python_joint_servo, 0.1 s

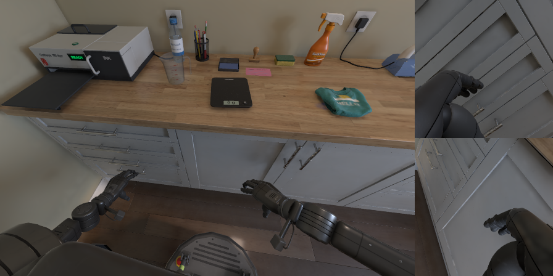R joints 30 56 -68 129 22 -41 29, 325 -93 723, 11 14 -98, 63 76 18, 96, tips 15 -12 123, 21 104 125, 4 106 125, -13 107 122, -28 104 103. L joints -39 40 10 99 134 0 -92, 299 453 616, 38 2 -92, -92 -4 -38, 96, tips 15 12 123, 21 -106 124, 4 -106 125, -13 -106 122, -28 -104 102. Torso joints 241. Base. Head 14 46. Camera 110 20 1324, 61 17 -78, 24 -97 -2
right.servo_j([0.522, 0.969, -1.186, 2.249, 0.380, -0.710, 0.500])
right.gripper.move(0.096)
right.move_thumb(0.015, -0.012, 0.123)
right.move_index(0.021, 0.104, 0.125)
right.move_middle(0.004, 0.106, 0.125)
right.move_ring(-0.013, 0.107, 0.122)
right.move_little(-0.028, 0.104, 0.103)
left.servo_j([-0.676, 0.698, 0.172, 1.723, 2.332, 0.007, -1.598])
left.gripper.move(0.096)
left.move_thumb(0.015, 0.012, 0.123)
left.move_index(0.021, -0.106, 0.124)
left.move_middle(0.004, -0.106, 0.125)
left.move_ring(-0.013, -0.106, 0.122)
left.move_little(-0.028, -0.104, 0.102)
torso.move(0.241)
base.move(0.000, 0.000, 0.000)
head.move(0.244, 0.804)

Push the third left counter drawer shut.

right.move_thumb(0.015, -0.012, 0.124)
right.move_index(0.021, 0.106, 0.124)
left.servo_j([-0.792, 0.805, 0.182, 1.841, 2.367, 0.077, -1.542])
left.move_little(-0.028, -0.105, 0.102)
